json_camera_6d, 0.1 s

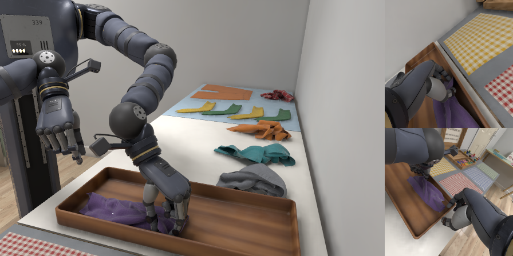R -254 59 639, 24 90 37, 20 33 -92, 17, tips 15 24 124, 15 69 125, 6 43 74, -10 41 66, -22 39 60. L -54 195 545, -9 97 22, -91 -17 37, 11, tips 15 -28 124, 16 -65 124, 7 -43 73, -10 -40 65, -21 -39 59. Base. Camera 401, 4 -94 -34
{"right": {"position": [-0.254, 0.059, 0.639], "rotation": [0.950, -0.294, 0.104, 0.202, 0.328, -0.923], "gripper": 0.017, "thumb": [0.015, 0.024, 0.124], "index": [0.015, 0.069, 0.125], "middle": [0.006, 0.043, 0.074], "ring": [-0.010, 0.041, 0.066], "little": [-0.022, 0.039, 0.060]}, "left": {"position": [-0.054, 0.195, 0.545], "rotation": [-0.400, 0.167, -0.901, -0.912, -0.170, 0.374], "gripper": 0.011, "thumb": [0.015, -0.028, 0.124], "index": [0.016, -0.065, 0.124], "middle": [0.007, -0.043, 0.073], "ring": [-0.010, -0.040, 0.065], "little": [-0.021, -0.039, 0.059]}, "base": [0.000, 0.000, 0.000]}

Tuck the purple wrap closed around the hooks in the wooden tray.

{"right": {"position": [-0.254, 0.059, 0.639], "rotation": [0.950, -0.294, 0.104, 0.202, 0.328, -0.923], "gripper": 0.017, "thumb": [0.015, 0.024, 0.124], "index": [0.015, 0.070, 0.125], "middle": [0.006, 0.043, 0.075], "ring": [-0.010, 0.041, 0.066], "little": [-0.021, 0.039, 0.059]}, "left": {"position": [-0.055, 0.194, 0.545], "rotation": [-0.400, 0.167, -0.901, -0.912, -0.170, 0.374], "gripper": 0.004, "thumb": [0.014, -0.029, 0.125], "index": [0.015, -0.066, 0.125], "middle": [0.007, -0.043, 0.074], "ring": [-0.010, -0.040, 0.066], "little": [-0.021, -0.039, 0.060]}, "base": [0.000, 0.000, 0.000]}
